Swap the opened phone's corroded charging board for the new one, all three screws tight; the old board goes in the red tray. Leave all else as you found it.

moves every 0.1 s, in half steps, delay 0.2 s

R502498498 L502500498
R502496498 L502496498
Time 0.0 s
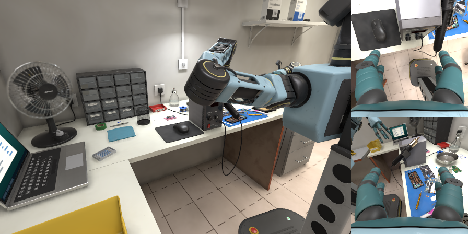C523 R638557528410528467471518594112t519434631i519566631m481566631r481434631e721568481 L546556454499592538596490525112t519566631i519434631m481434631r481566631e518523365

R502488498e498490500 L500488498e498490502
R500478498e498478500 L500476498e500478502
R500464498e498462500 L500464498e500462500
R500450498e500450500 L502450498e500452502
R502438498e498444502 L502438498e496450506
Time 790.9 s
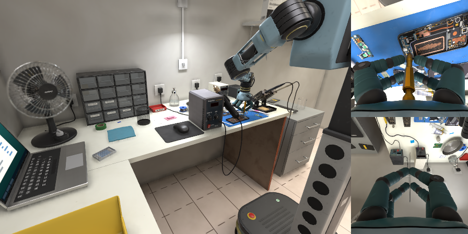C523 R644510553473582551412500453000t519493630i519506630m481509630r481493631e735471520 L605605524500600500404500473013t519514609i519485609m481485609r481514609e568527461

hold
hold
Lt500495500i500505500m500505500r500495500
L498502496500502500500
Lt500495500i500505500m500505500r500495500
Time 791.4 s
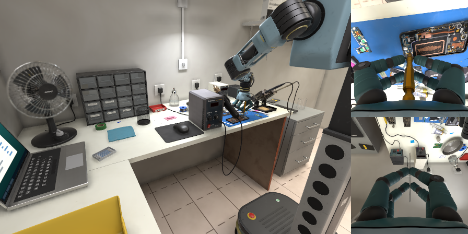C523 R644510553473582551411500453000t519493630i519506630m481509630r481493631e735471520 L605605524500600500406500467013t519514609i519485609m481485609r481514609e568527461

L498502496502504500500t500501500i500500499m500505500r500495500
L500504498502504500500i500500499m500505500r500495500
L500504498502512500500m500505500r500495500
L508504497500548500500t500497499i500503499m500501499r500499499
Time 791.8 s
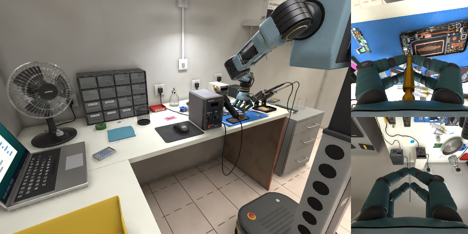C523 R644510553473582551412500453000t519493630i519506630m481509630r481493631e735471520 L605605524500600500405500468006t519511610i519488610m481490609r481509609e568527461

L514504497500592502500t500495497i500506496m500503496r500497496
L522502497500628502500t500493495i500510493m500506493r500494493
L524502492502644500500t500494496m500507494r500493494
L523502486500650500500
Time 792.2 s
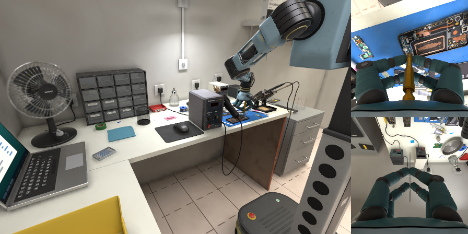C523 R644510553473582551411500453000t519493630i519506630m481509630r481493631e735471520 L607605524500600500400500496006t519511609i519489609m481493608r481506608e569526462

L519502483500652500500i500509494
L517502479500652500500
L512502475500652500500
L508502471500652500500
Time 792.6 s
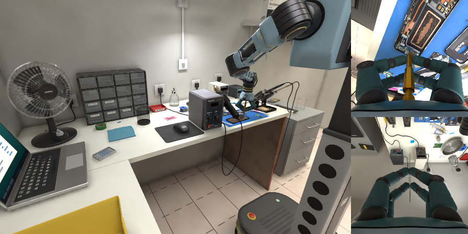C523 R644510553473582551411500453000t519493630i519506630m481509630r481493631e735471520 L610605523500600500421500562004t519510608i519490609m481494607r481505607e569524464

L502502470500652498500
L496502470500652498500
L492502470500652498500
L486502475500654500500
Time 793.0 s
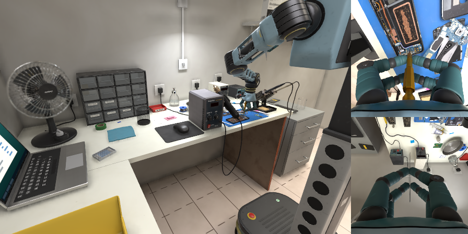C523 R644510553473582551412500453000t519493630i519506630m481509630r481493631e735471520 L612605519500600500502500600004t519510609i519490609m481494607r481505607e565521465

L482502477500654500500
L479502481500652500500
L475502484498652500500
L473502490498652500500
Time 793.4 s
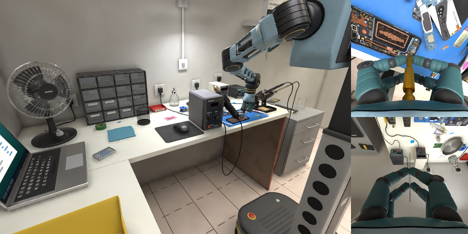C523 R644510553473582551412500453000t519493630i519506630m481509630r481493631e735471520 L610605515500600501568500573004t519510609i519490609m481494607r481505607e562518465

L472502496498652500500
L472502500500652500500
L472502506500652500500
L475502510500652500500
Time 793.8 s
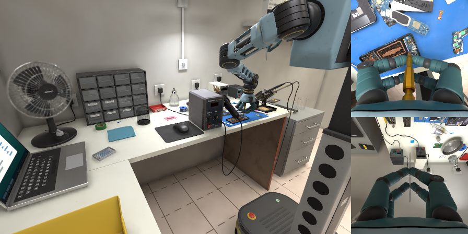C523 R644510553473582551412500453000t519493630i519506630m481509630r481493631e735471520 L606605514500600500599500489004t519510609i519490609m481494607r481505607e559514466

L479502515500652500500
L483502519498652500500
L487502523500652500500
L493502522500654502500
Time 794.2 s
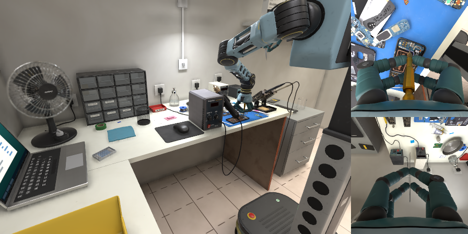C523 R644510553473582551411500453000t519493630i519506630m481509630r481493631e735471520 L603605516500600501567500426004t519510609i519490609m481494607r481505607e558511466

L497502522500646502500
L501502516500608502500
hold
L500502502500526500500
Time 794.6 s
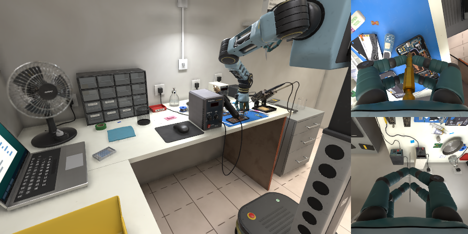C523 R644510553473582551411500453000t519493630i519506630m481509630r481493631e735471520 L602605519500600500491500400004t519510609i519490609m481494607r481505607e561510468

hold
hold
hold
hold
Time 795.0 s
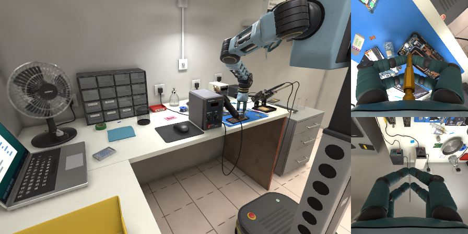C523 R644510553473582551411500453000t519493630i519506630m481509630r481493631e735471520 L602605521501600500465500406004t519510609i519490609m481494607r481505607e562510469

L500498498500500500500
hold
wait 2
L498502496t500497498i500506496m500504498r500496498
L498502496500498502500t500499500i500501500m500501500r500499500
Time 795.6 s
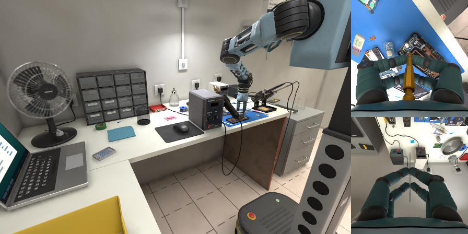C523 R644510553473582551412500453000t519493630i519506630m481509630r481493631e735471520 L602605521501600500465500406004t519510609i519490609m481494607r481505607e562510469

L498502496500496502500t500502500i500498500m500498500r500502500
L498502494500488500500t500504500i500496500m500496500r500504500
L497504488500452500500t500504499i500496499m500495499r500505499
L497504480500408500500m500497499r500503499
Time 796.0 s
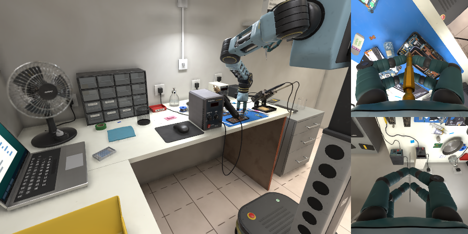C523 R644510553473582551411500453000t519493630i519506630m481509630r481493631e735471520 L602605521500600500467500406009t519512609i519487610m481492608r481507608e562510469

L498502474500372500500t500501500i500499500m500496500r500504500
L502502472500356500500m500497501r500504501
L506502474500350500500
L512502475500348500500m500498501r500503501
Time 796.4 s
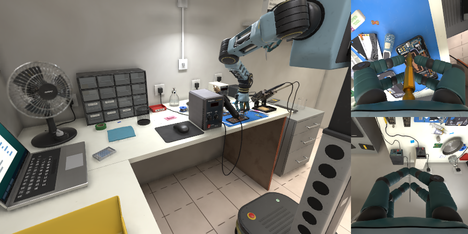C523 R644510553473582551412500453000t519493630i519506630m481509630r481493631e735471520 L602605518501600500523500403014t519515609i519485609m481488607r481512607e560510467

L517502479500348502500
L521502481500348500500m500499501r500501501
L523502486498346500500
L525502490500346500500
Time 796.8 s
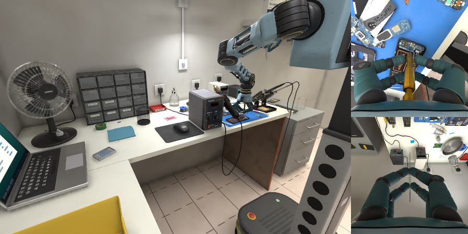C523 R644510553473582551412500453000t519493630i519506630m481509630r481493631e735471520 L604605515500600500587500451013t519515609i519485609m481486608r481514608e558512466

L526502496500348500500
L526502502500348500500
L525502508500348500500
L521504513498348500500
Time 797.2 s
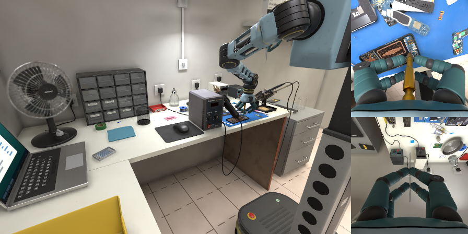C523 R644510553473582551411500453000t519493630i519506630m481509630r481493631e735471520 L608605514500600501595500531013t519515609i519485609m481486609r481515609e560516465

L517502517500348500500
L513502519500348500500
L507502522500346500500
L501502522500346500500
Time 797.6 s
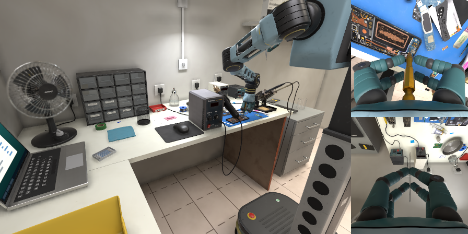C523 R644510553473582551411500453000t519493630i519506630m481509630r481493631e735471520 L611605516500600500551500586013t519515609i519485609m481486609r481515609e563519465

L495504522500346500500
L491502523500348500500
L487502521500348500500
L483502517502348500500
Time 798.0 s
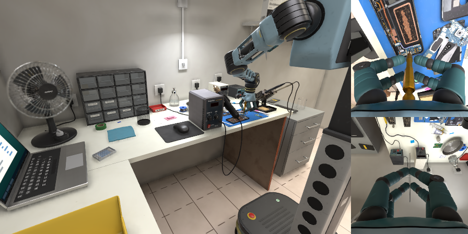C523 R644510553473582551411500453000t519493630i519506630m481509630r481493631e735471520 L611605520500600500470500595013t519515609i519485609m481486609r481515609e567522465

L477502512502348500500
L474502508502348500500
L472504504502346500500
L472504498500354500500
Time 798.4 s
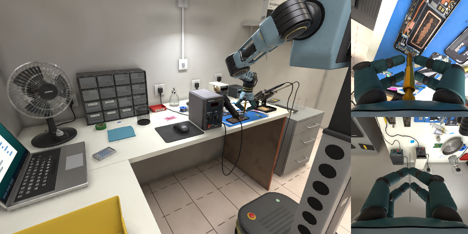C523 R644510553473582551412500453000t519493630i519506630m481509630r481493631e735471520 L609605523500600500410500543013t519515609i519485609m481486609r481515609e569524464

L478502497500392500500
hold
hold
hold
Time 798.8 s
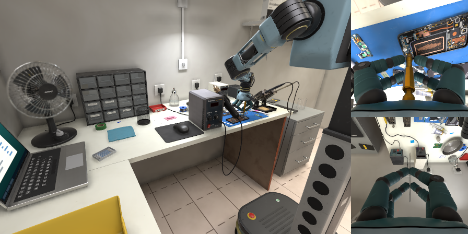C523 R644510553473582551412500453000t519493630i519506630m481509630r481493631e735471520 L605605524500600500404500473013t519515609i519485609m481486609r481515609e568527461

hold
hold
Lt500495500i500505499m500505500r500495500
hold
L500502496502502500500t500495500i500505500m500505500r500495500
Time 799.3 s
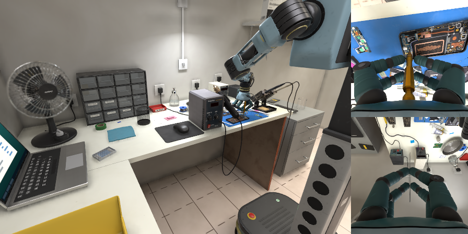C523 R644510553473582551411500453000t519493630i519506630m481509630r481493631e735471520 L605605524500600500406500467013t519515609i519485609m481486609r481515609e568527461

L500502496502504500500t500501500i500499500m500505500r500495500
Lt500501500i500499500m500505500r500495500
L500504498500512500500m500505500r500495500
L508504499500548500500t500497499i500504498m500501499r500499499
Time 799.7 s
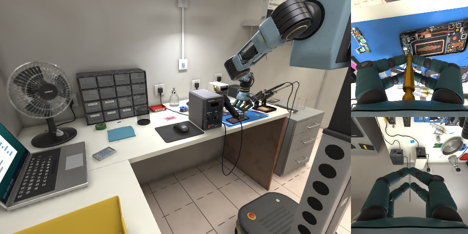C523 R644510553473582551412500453000t519493630i519506630m481509630r481493631e735471520 L605605524500600500405500468007t519511610i519488610m481491609r481509609e568527461

L516502499500592500500t500495497i500507496m500503496r500497496
L522502497500628500500t500493495i500510493m500506493r500494493
L526502494500644500500t500494496i500509494
L525502488500650500500i500509494m500506495r500494495
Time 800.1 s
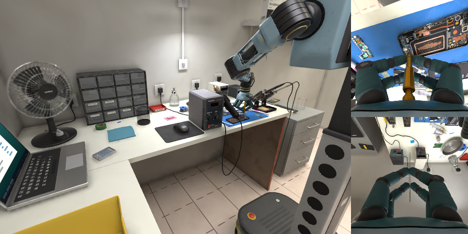C523 R644510553473582551411500453000t519493630i519506630m481509630r481493631e735471520 L607605524500600500400500496006t519511609i519489609m481494608r481506608e569526462

L523502482502652500500m500506496r500494496
L519502477502652500500
L514502475500652500500
L508502471500652500500
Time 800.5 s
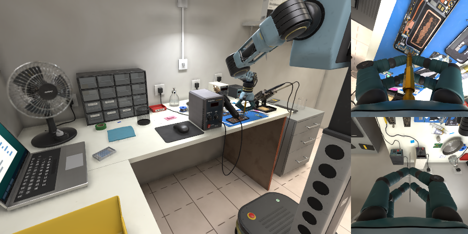C523 R644510553473582551411500453000t519493630i519506630m481509630r481493631e735471520 L611606523500600500428500570004t519510609i519490609m481494607r481506607e569523464

L504502472500652500500
L498502470500654498500
L494502470500654498500
L488502473500652498500
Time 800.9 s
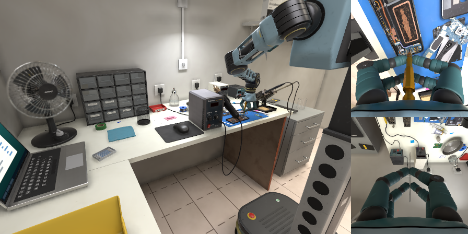C523 R644510553473582551412500453000t519493630i519506630m481509630r481493631e735471520 L612606519500600500492500600004t519510609i519489609m481494607r481506607e567521465

L482502475500652500500
L479502479500652500500
L475502484498652500500
L473502488498652500500
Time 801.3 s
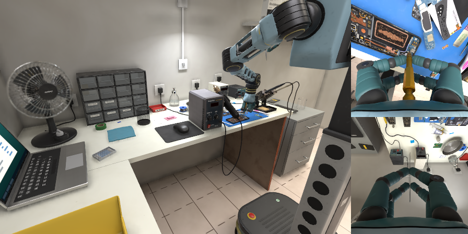C523 R644510553473582551412500453000t519493630i519506630m481509630r481493631e735471520 L610606515500600501575500566004t519510609i519489609m481494607r481506607e562517465

L472502494498652500500
L472502500500654500500
L472502506500654500500
L475502510500654500500
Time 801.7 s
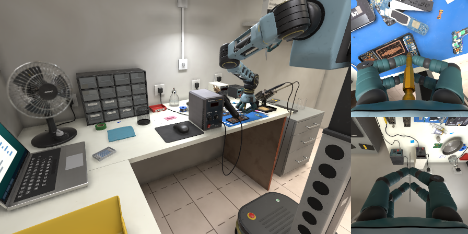C523 R644510553473582551412500453000t519493630i519506630m481509630r481493631e735471520 L607606514500600500600500500004t519510609i519489609m481494607r481506607e560514465

L479502515498652500500
L483502519498652500500
L487502523498652500500
L494504524500652500500
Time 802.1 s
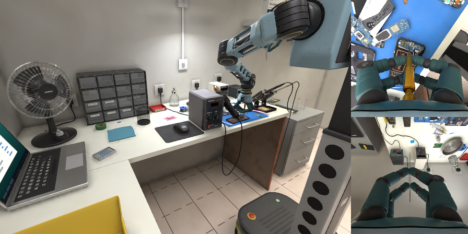C523 R644510553473582551411500453000t519493630i519506630m481509630r481493631e735471520 L603606516500600500559500419004t519510609i519489609m481494607r481506607e559511467

L497504522500646500500
L501504516500608500500
hold
hold
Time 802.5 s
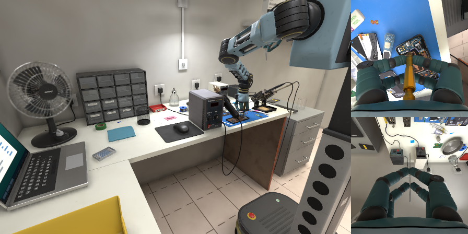C523 R644510553473582551411500453000t519493630i519506630m481509630r481493631e735471520 L601606520500600500483500401004t519510608i519489609m481494607r481506607e561510469

hold
hold
hold
L500498498500500500500
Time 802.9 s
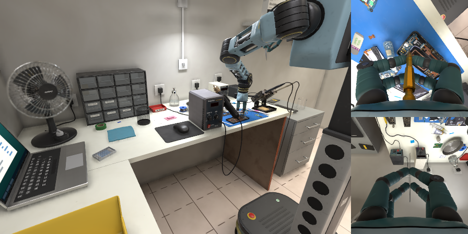C523 R644510553473582551411500453000t519493630i519506630m481509630r481493631e735471520 L602606521500600500466500406004t519510608i519489609m481494607r481506607e562510469

hold
hold
hold
L500502496t500496497
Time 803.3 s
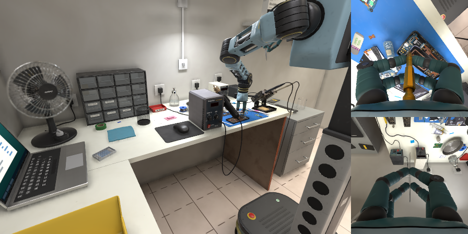C523 R644510553473582551412500453000t519493630i519506630m481509630r481493631e735471520 L602605521500600500466500406004t519510608i519489609m481494607r481506607e562510469

L502504494t500498499i500504498m500502499r500498499
L500504494500498500500t500501500i500499500m500499500r500501500
L500504494500490500500t500503500i500497500m500497500r500503500
L499504488500454500500t500504500i500496500m500495500r500505500
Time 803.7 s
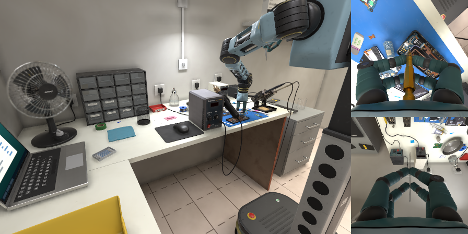C523 R644510553473582551411500453000t519493630i519506630m481509630r481493631e735471520 L602606521500600500466500406004t519510608i519490609m481494607r481506607e562510469

L499504480500414500500
L500504474500380502500
L502504472500364502500m500496501r500503501
L508504471500358500500r500503501
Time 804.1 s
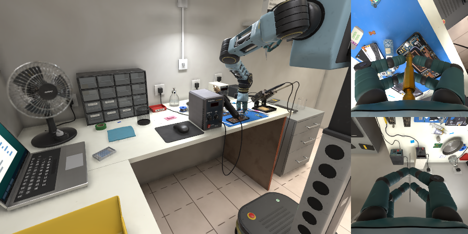C523 R644510553473582551412500453000t519493630i519506630m481509630r481493631e735471520 L602606519501600500492500400012t519514609i519486609m481490607r481510607e560510468

L512504475500358500500m500497501r500503501
L515504477500356500500
L519502481498356500500
L521504487498356500500
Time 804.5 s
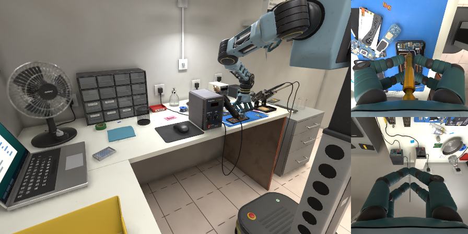C523 R644510553473582551412500453000t519493630i519506630m481509630r481493631e735471520 L603606515501600500563500422013t519514609i519485609m481487608r481513608e558512466

L523504490498356500500
L524504496500356500500
L524504500500356500500
L522504505500358500500
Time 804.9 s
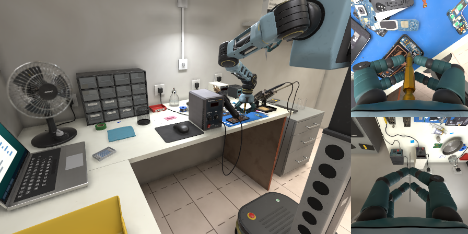C523 R644510553473582551411500453000t519493630i519506630m481509630r481493631e735471520 L607606514501600500599499489013t519514609i519485609m481486608r481514608e559515465

L520504507498364500500
L512502505498400500500
L506504502498442500500
hold
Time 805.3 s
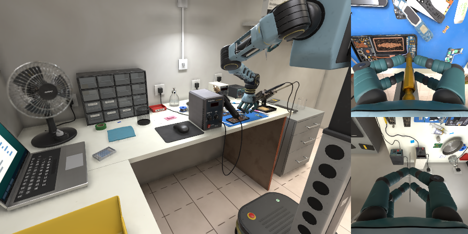C523 R644510553473582551411500453000t519493630i519506630m481509630r481493631e735471520 L610606515500600501584499554013t519514609i519485609m481486609r481514608e561517465

L498504498500492500500
hold
hold
hold
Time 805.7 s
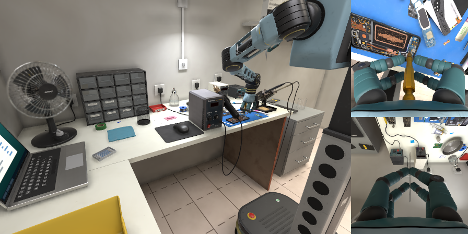C523 R644510553473582551411500453000t519493630i519506630m481509630r481493631e735471520 L611606515500600500569500573013t519514609i519485609m481486609r481514608e563518465

Lt500495501i500505500m500504501r500496501
L498504498500502500500
Lt500495500i500505499m500505500r500495500
L498504496500504500500t500500499i500501500m500505500r500495500
Li500500499m500505500r500495500
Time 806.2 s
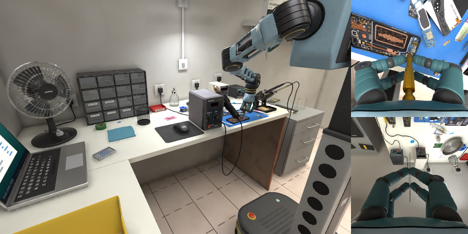C523 R644510553473582551411500453000t519493630i519506630m481509630r481493631e735471520 L611606515500600500569500573007t519511610i519488610m481489609r481511609e563518465

L496504496500512500500m500505500r500495500
L491504493498546500500t500497499i500503498m500501499r500499499
L485502489498586500500t500495497i500507496m500503496r500497496
L479502489498618500500t500493496i500510494m500506494r500494494
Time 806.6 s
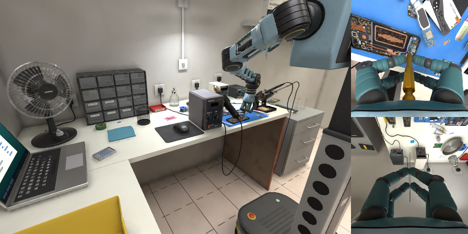C523 R644510553473582551411500453000t519493630i519506630m481509630r481493631e735471520 L611606515500600501570500571008t519512609i519488610m481493609r481507609e563518465

L473502490500636500500m500507494r500493494
L472502494500642498500
L472502498500642500500i500509494
L474502504498642500500
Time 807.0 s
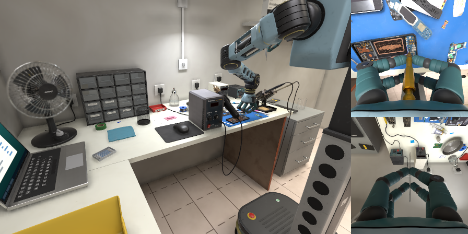C523 R644510553473582551412500453000t519493630i519506630m481509630r481493631e735471520 L608606514500600501599500516005t519510609i519489609m481494607r481506607e560515465

L477502510500642500500
L479502513500644500500
L481502517500644500500
L485502519500644500500
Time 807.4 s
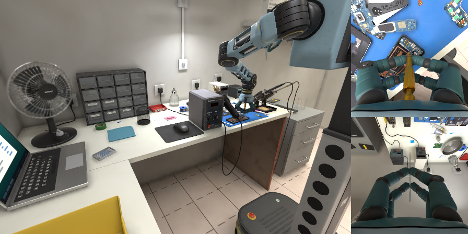C523 R644510553473582551412500453000t519493630i519506630m481509630r481493631e735471520 L604606515500600500582500443004t519510609i519489609m481494607r481506607e559512466

L489502521500642500500
L493502522500642502500
L497502522500636502500
L501502516500600502500
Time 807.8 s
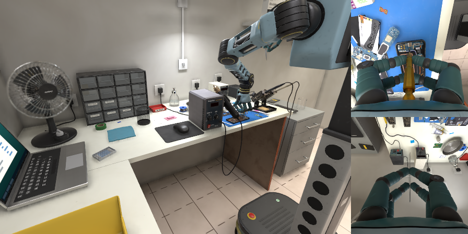C523 R644510553473582551411500453000t519493630i519506630m481509630r481493631e735471520 L602606517501600500528500404004t519510609i519489609m481494607r481506607e560511467

L501502508500558500500
hold
hold
hold
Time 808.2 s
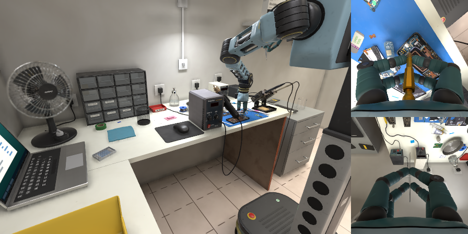C523 R644510553473582551411500453000t519493630i519506630m481509630r481493631e735471520 L602606521500600500467500406004t519510609i519490609m481494607r481506607e562510469

hold
L500498498
hold
hold
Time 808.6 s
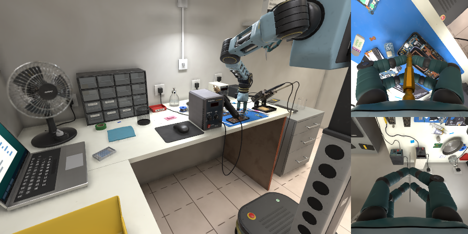C523 R644510553473582551412500453000t519493630i519506630m481509630r481493631e735471520 L602606521501600500465500406004t519510609i519490609m481494607r481506607e562510469

hold
L498502498t500496498i500506497m500504498r500497498
L498504496500498500500t500499500i500501500m500501500r500499500
Lt500502500i500498500m500498500r500502500
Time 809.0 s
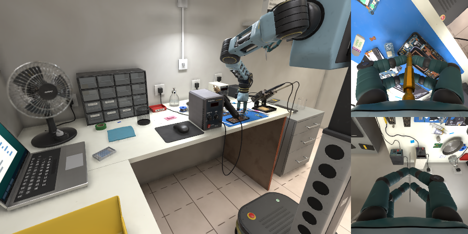C523 R644510553473582551412500453000t519493630i519506630m481509630r481493631e735471520 L602605521501600500465500406004t519510609i519489609m481494607r481506607e562510469

L498504496500490500500t500504500i500496500m500496500r500504500
L497504490500454502500t500504499i500496499m500495499r500505499
L497504482500414502500m500497499r500503499
L498504476500380502500i500499499m500496500r500504500
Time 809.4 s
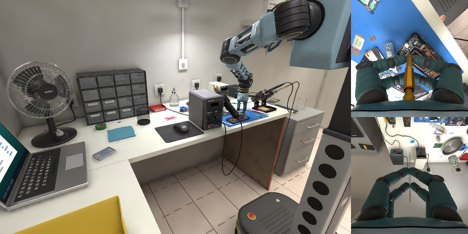C523 R644510553473582551411500453000t519493630i519506630m481509630r481493631e735471520 L602606521501600500468500405010t519513609i519487610m481492608r481508608e562510469

L500502472500366500500m500496501r500504501
L504504474500360500500
L508504475500366500500r500502501
L507504482500400500500m500499501r500501501
